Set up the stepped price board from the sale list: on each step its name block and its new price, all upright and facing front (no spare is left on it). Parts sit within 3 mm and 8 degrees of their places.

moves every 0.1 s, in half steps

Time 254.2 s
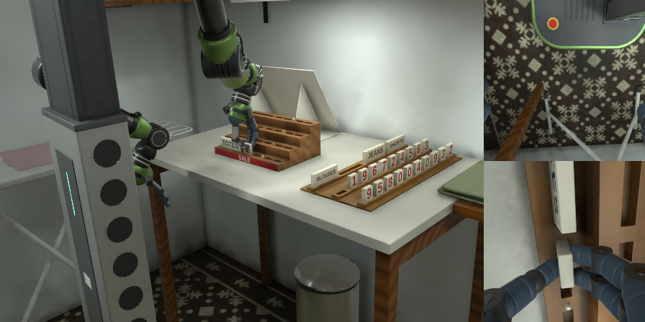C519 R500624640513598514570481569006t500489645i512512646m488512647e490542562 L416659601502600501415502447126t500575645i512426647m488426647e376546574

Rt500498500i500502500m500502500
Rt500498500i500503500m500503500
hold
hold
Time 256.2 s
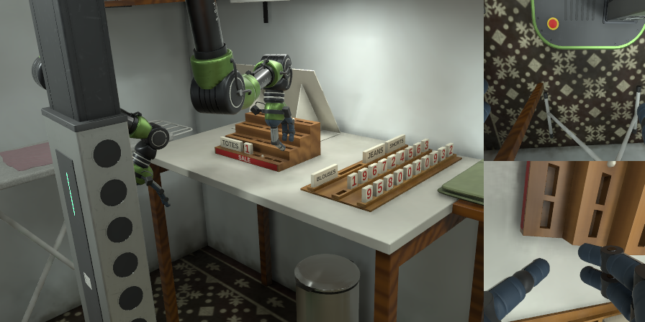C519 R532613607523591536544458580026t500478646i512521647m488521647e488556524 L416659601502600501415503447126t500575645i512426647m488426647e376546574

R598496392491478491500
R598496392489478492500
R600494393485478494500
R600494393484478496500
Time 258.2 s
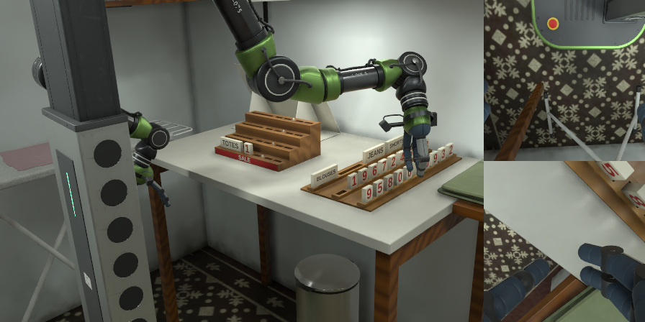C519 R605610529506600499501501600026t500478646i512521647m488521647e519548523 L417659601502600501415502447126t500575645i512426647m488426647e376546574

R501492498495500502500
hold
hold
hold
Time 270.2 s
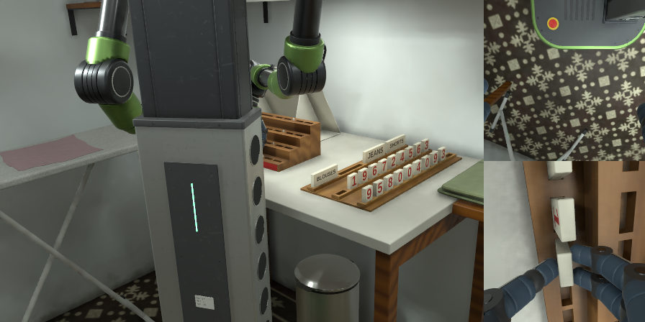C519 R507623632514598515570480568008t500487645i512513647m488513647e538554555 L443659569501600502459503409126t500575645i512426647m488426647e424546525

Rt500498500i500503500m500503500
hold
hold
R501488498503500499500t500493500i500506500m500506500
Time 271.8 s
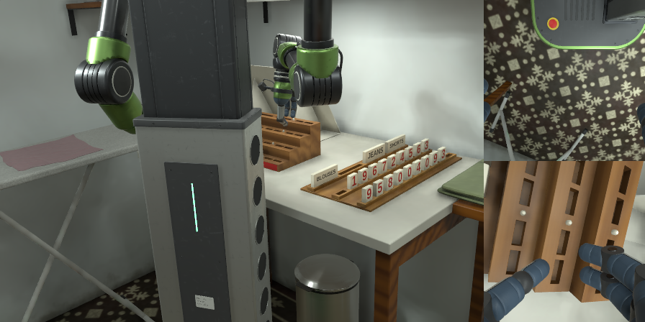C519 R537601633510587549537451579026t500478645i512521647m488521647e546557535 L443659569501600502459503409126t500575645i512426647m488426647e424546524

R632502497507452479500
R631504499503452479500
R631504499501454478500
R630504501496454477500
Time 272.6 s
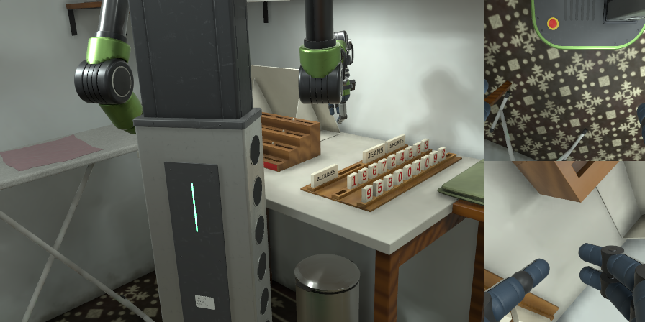C519 R577602634502587549483452586026t500478645i512521647m488521647e549557539 L443659569501600502459503409126t500575645i512426647m488426647e424546524

R626500503478458481500
R629500502476458482500
R631500503475458484500
R635504503475456484500
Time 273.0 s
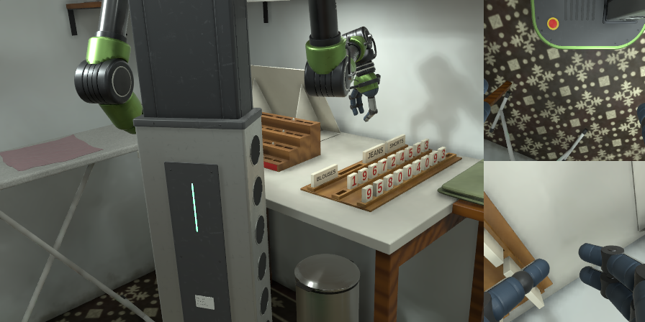C519 R598602634500593538458466584026t500478645i512521647m488521647e554555549 L443659569501600502459503409126t500575645i512426647m488426647e424546524

R638510503476456485500
R632528502475458487500
R618548501474462488500
R588562502470470493500
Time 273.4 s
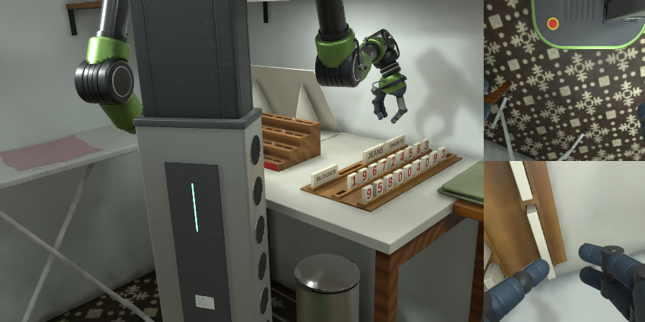C519 R618607635499597525438480576026t500478645i512521647m488521647e563551559 L443659569501600502459503409126t500575645i512426647m488426647e424546524

R553566504464480499500
R523558504465490501500
R507548504471494502500
R500532500481498501500
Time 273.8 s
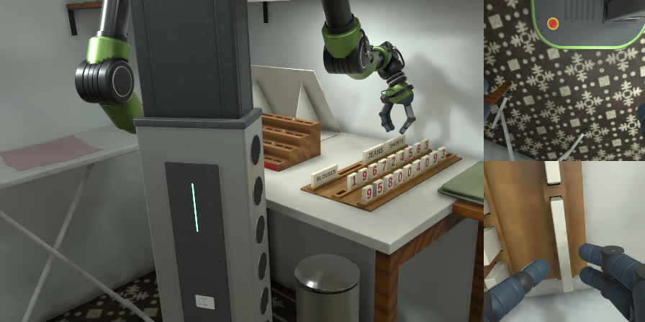C519 R623617635497600507433493574026t500478645i512521647m488521647e569545570 L443659569501600502459502409126t500575645i512426647m488426647e424546524

hold
hold
hold
hold
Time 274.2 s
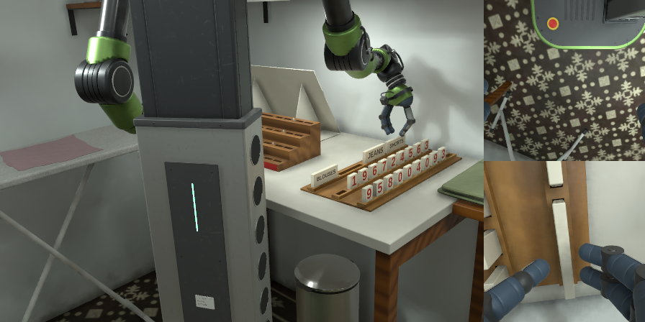C519 R623618635497600504433495574026t500478645i512521647m488521647e570544573 L443659569501600502459503409126t500575645i512426647m488426647e424546524

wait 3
R496498498
R496498498
hold
hold
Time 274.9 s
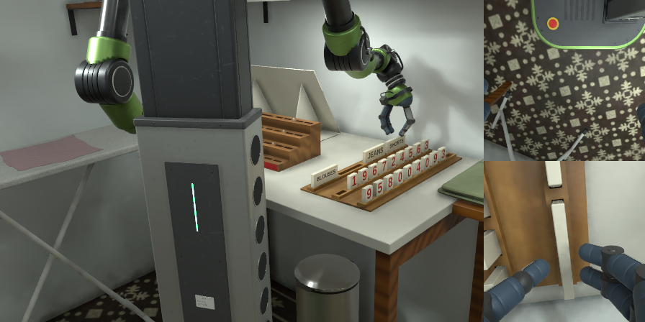C519 R622618635497600504433495574026t500478645i512521647m488521647e570544573 L443659569501600502459503409126t500575645i512426647m488426647e424546524

R500514500
R500530500t500503501i500496500m500495500
R500538500497500501500t500504501i500495500m500494500
R500534500t500504500i500495500
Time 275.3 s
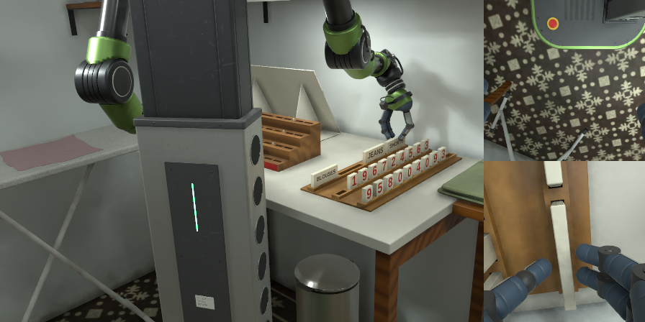C519 R622623635496600503433495574019t500481646i512518647m488517647e571543574 L443659569501600502459502409126t500575645i512426647m488426647e424546524

R500522500500500500500t500506500i500495500m500494500
Rt500506500i500495500m500494500
Rt500505500i500495500m500494500
R497498496t500506500i500495500m500497500
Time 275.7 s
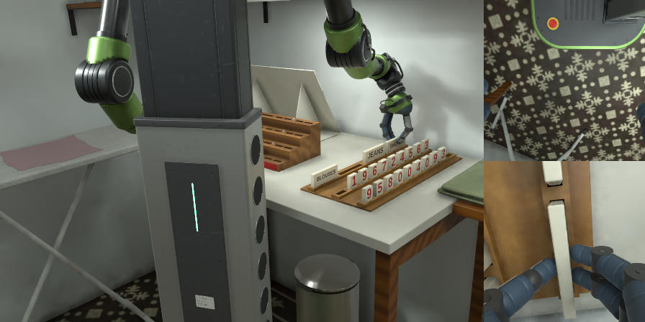C519 R622625636496600503433495574009t500486646i512513647m488512648e572542575 L443659569501600502459503409126t500575645i512426647m488426647e424546524

R499484497505500498500t500500499i500495500m500499499
R499466497512500500500t500506497i500496498m500493497
R499450497523500499500t500518491i500487494m500484493
R498438495533500498500t500528484i500480489m500477489
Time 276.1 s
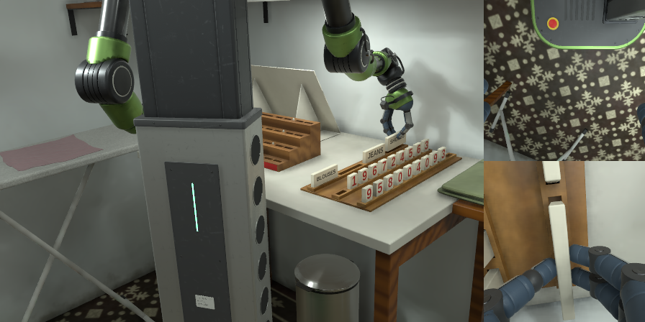C519 R623620636497599511433490574006t500487645i512511647m488511647e570545571 L443659569501600502459502409126t500575645i512426647m488426647e424546524

R494420494536502497500t500530482i500477488m500475487
R489402496532506499500
R459398507527514501500t500528484
R425410516522522505500m500474487
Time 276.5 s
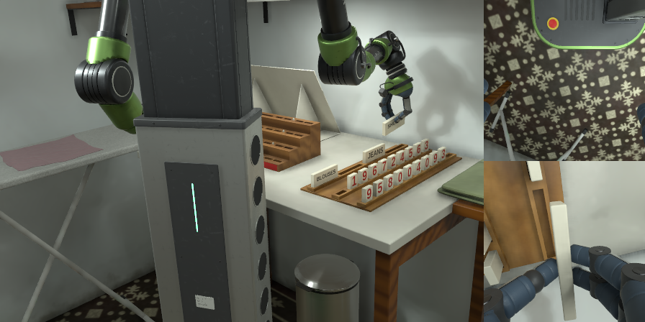C519 R619605636499596528437477574005t500488644i512511646m488511647e565550561 L443659569501600502459503409126t500575645i512426647m488426647e424546524

R393434525522530510500
R374454529522534514500
R364472528523538517500
R363482530523538517500
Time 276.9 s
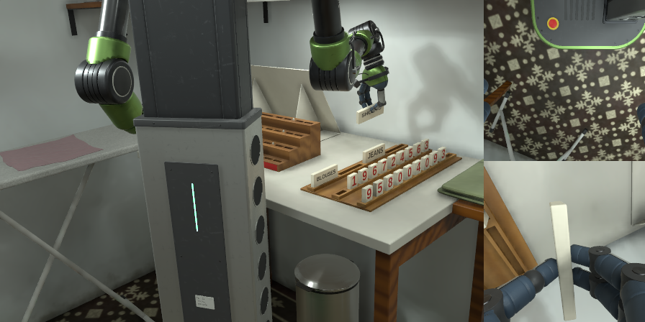C519 R600598641499592540453464581005t500488644i512511646m488511647e558553556 L443659569501600502459502409126t500575645i512426647m488426647e424546525

R364488528524540518500
R366490527523540520500
R369490526522540521500
R369490526520540522500
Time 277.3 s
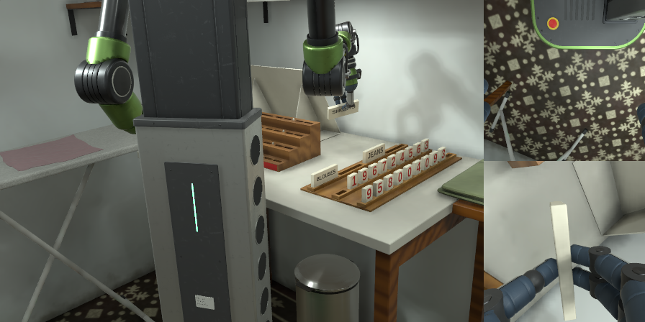C519 R579596646500586552476450583005t500488644i512511646m488511647e552555551 L443659569501600502459502409126t500575645i512426647m488426647e424546525

R369490526517540523500
R366492527514540524500i500476487
R366490527509542525500
R366490527506542526500
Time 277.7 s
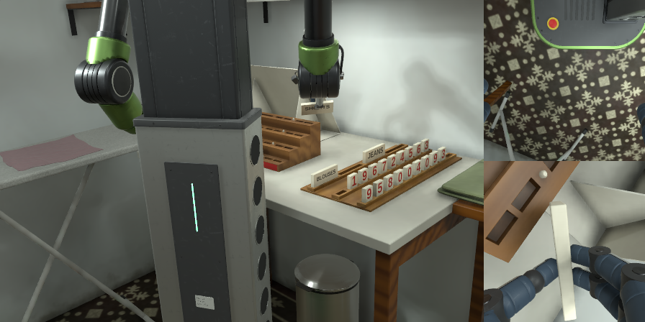C519 R558594651503582557501442582005t500488644i512511646m488511647e549555549 L443659569501600502459502409126t500575645i512426647m488426647e424546525

R368490528502542526500
R368490528500542525500
R366488529495542525500
R366488529492542523500
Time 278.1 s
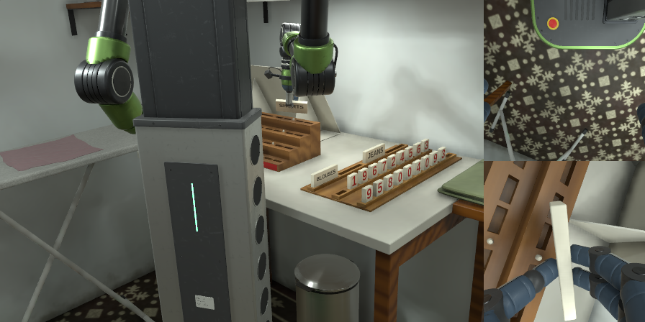C519 R537593655505583556528445579005t500488644i512511646m488511647e545555553 L443659569501600502459502409126t500575645i512426647m488426647e424546525

R363488530489544524500
R361488529488544521500
R358488529488544521500
R358494529488542518500
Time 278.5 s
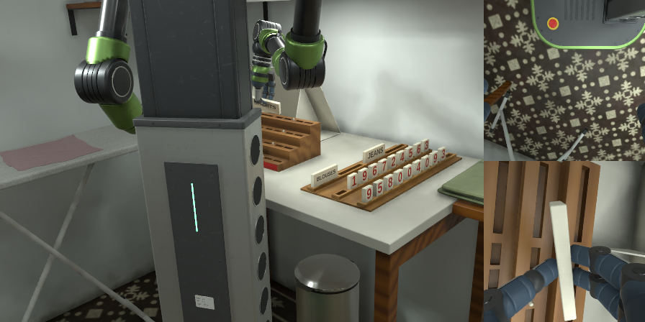C519 R515591660509587549552454572005t500488644i512511646m488511647e540552562 L443659569501600502459502409126t500575645i512426647m488426647e424546525

R364514528489542517500
R376536523490540515500
R410560514484532512500t500527485
R447574510477522508500
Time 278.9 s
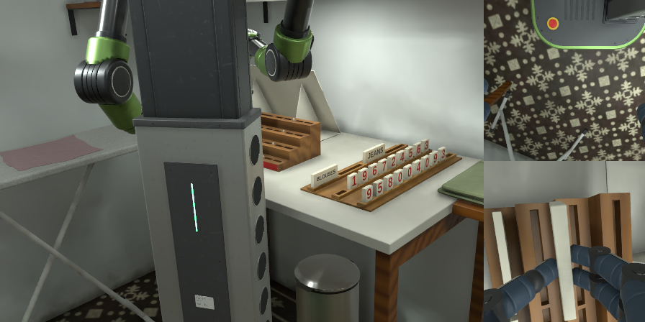C519 R496598663512591540569463562005t500488644i512511646m488511647e532547570 L442659569501600502459503409126t500575645i512426647m488426647e424546525

R478574506468512508500
R494566503464506508500
R502552501467502507500
R503538499475500504500
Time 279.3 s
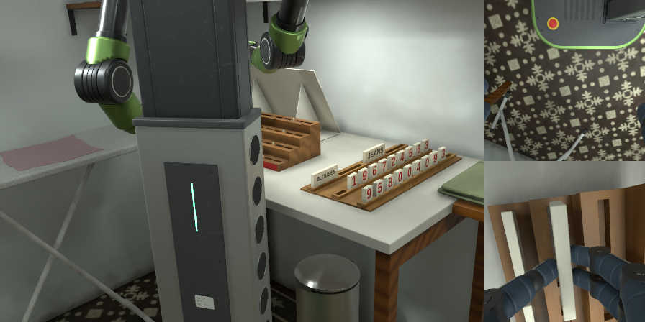C519 R495608664511597522573478565005t500488644i512511646m488511647e529541581 L443659569501600502459502409126t500575645i512426647m488426647e424546525

R501522498485500503500
hold
R502502496
hold
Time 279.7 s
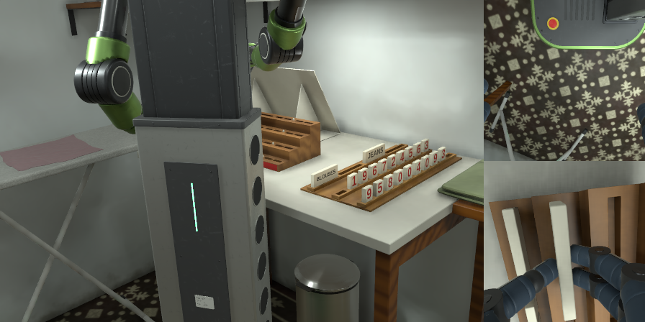C519 R495611664510598517573481566005t500488644i512511646m488511647e528538585 L442659569501600502459503409126t500575645i512426647m488426647e424546524

hold
hold
hold
hold
R502498496
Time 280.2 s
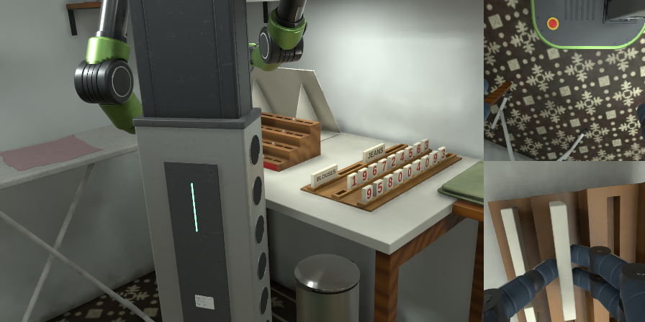C519 R495611664510598517573481566005t500488644i512511646m488511647e529538585 L443659569501600502459502409126t500575645i512426647m488426647e424546525

R503498495
hold
Rt500526486i500475486m500474486
hold
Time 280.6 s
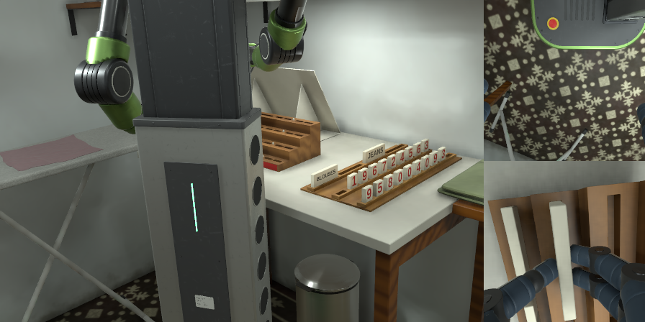C519 R495611664510598517573481566005t500488644i512511646m488511647e529538585 L442659569501600502459503409126t500575645i512426647m488426647e424546524

hold
R503500499
R504504500503498499500
R504508500
R504510500
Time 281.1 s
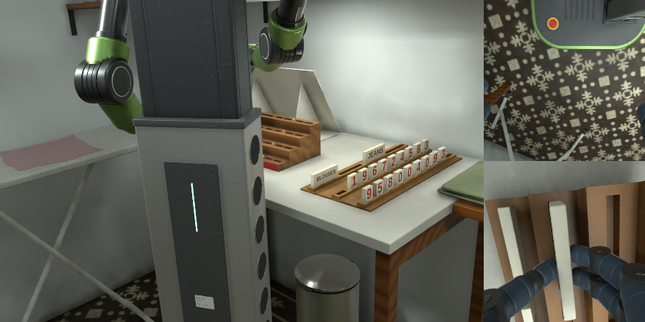C519 R495612664510598518572481566005t500488644i512511646m488511647e529538585 L442659569501600502459503409126t500575645i512426647m488426647e424546524

R504510497
R505508496
R503508495
R503508495
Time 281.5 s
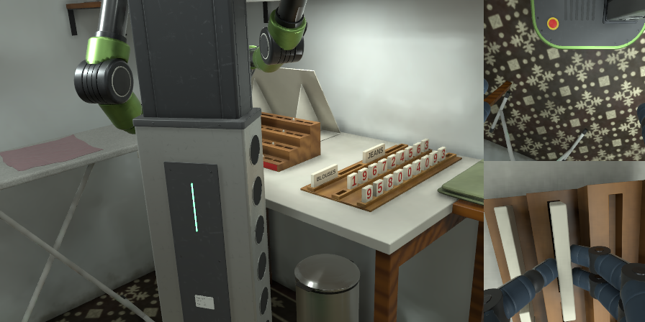C519 R496613664510598518572480566005t500488644i512511646m488510647e529538585 L442659569501600502459503409126t500575645i512426647m488426647e424546524

R502510496499500497500
R501514498496500495500
R500516500492500493500
R497512501492500493500
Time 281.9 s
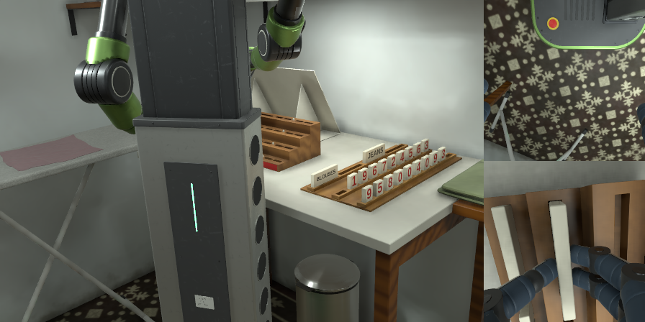C519 R496615664512598516572480567005t500488644i512511646m488510647e528536587 L442660569501600502459503409126t500575645i512426647m488426647e424546525

hold
hold
hold
hold
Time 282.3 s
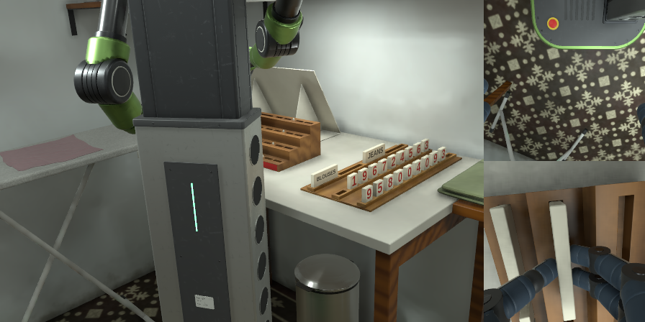C519 R495616664514598514571480567005t500488644i512511646m488510647e527534590 L442659569501600502459502409126t500575645i512426647m488426647e424546524

Rt500524488i500477488m500477489
Rt500511495i500489495m500489495
Rt500499500i500501500m500501500
Rt500498500i500502500m500502500
Rt500498500i500503500m500503500
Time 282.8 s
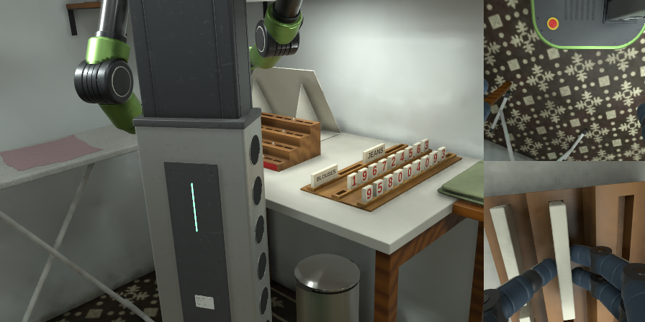C519 R495616664514598514571480567009t500486645i512512647m488512647e526534590 L442659569501600502459502409126t500575645i512426647m488426647e424546524

hold
hold
R502488496503500499500t500493500i500507500m500507500
R502476496504500500500t500494501
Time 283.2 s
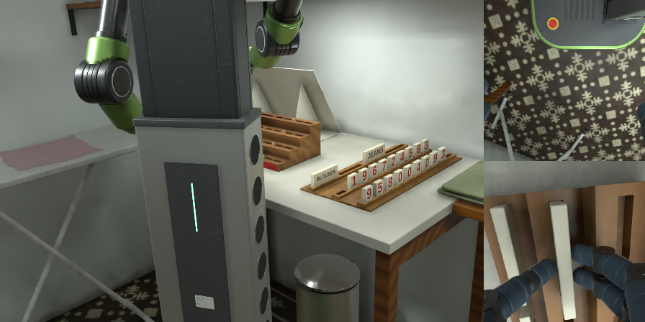C519 R495616664514598514571480567014t500484645i512515646m488515647e527534589 L442659569501600502459502409126t500575645i512426647m488426647e424546524

R505462496512494500500
R508452493521488500500t500498500
R521450486527480501500
R534448480530472500500t500499500
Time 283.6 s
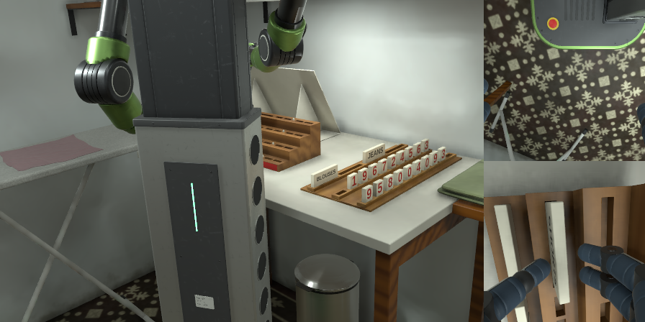C519 R496609664513596524568474569024t500479645i512520646m488520647e529540582 L442659569501600502459502409126t500575645i512426647m488426647e424546524

R555454471526466498500
R569462465521460495500
R581474460516456491500
R584482459513454489500
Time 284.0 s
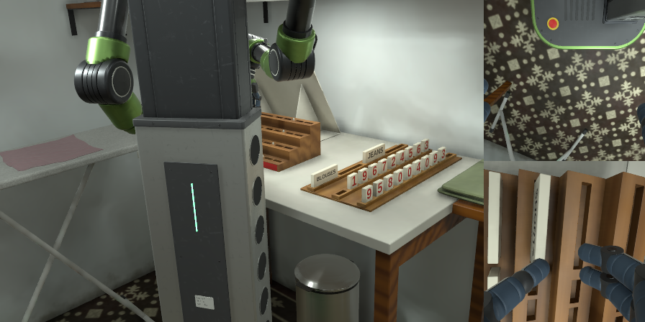C519 R506603660508592538552464577025t500478645i512521646m488520647e535548569 L443659569501600502459503409126t500575645i512426647m488426647e424546524

R582488458512454486500
R579492459512456486500
R579496459513456484500
R578496461513456484500
